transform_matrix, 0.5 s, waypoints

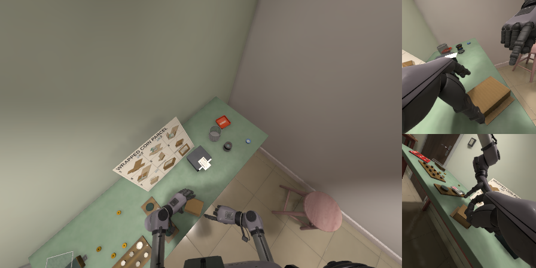R 104 -77 933, 11 39 -91, 25 88 41, 0, tips 33 78 94, 26 109 121, 5 40 64, -11 38 58, -27 36 55. L 179 78 937, -10 -33 -94, -77 63 -14, 96, tips 15 11 123, 26 -102 126, 5 -106 126, -16 -105 122, -39 -98 105. Base. Camera 219 -6 1834, 40 -4 -91, -9 -100 0
right matrix: -0.961 0.254 0.109 0.104 0.276 0.878 0.392 -0.077 0.004 0.406 -0.914 0.933; gripper: 0.000; thumb: 0.033 0.078 0.094; index: 0.026 0.109 0.121; middle: 0.005 0.040 0.064; ring: -0.011 0.038 0.058; little: -0.027 0.036 0.055
left matrix: -0.636 -0.766 -0.097 0.179 -0.705 0.627 -0.332 0.078 0.315 -0.143 -0.938 0.937; gripper: 0.096; thumb: 0.015 0.011 0.123; index: 0.026 -0.102 0.126; middle: 0.005 -0.106 0.126; ring: -0.016 -0.105 0.122; little: -0.039 -0.098 0.105
base: 0.000 0.000 0.000

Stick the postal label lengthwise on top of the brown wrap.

right matrix: -0.962 0.252 0.109 0.104 0.274 0.878 0.392 -0.078 0.003 0.407 -0.913 0.933; thumb: 0.033 0.078 0.095; index: 0.027 0.110 0.121
left matrix: -0.670 -0.738 -0.087 0.183 -0.690 0.661 -0.294 0.083 0.275 -0.137 -0.952 0.950; thumb: 0.015 0.011 0.124; index: 0.026 -0.105 0.124; ring: -0.017 -0.107 0.122; little: -0.040 -0.102 0.103
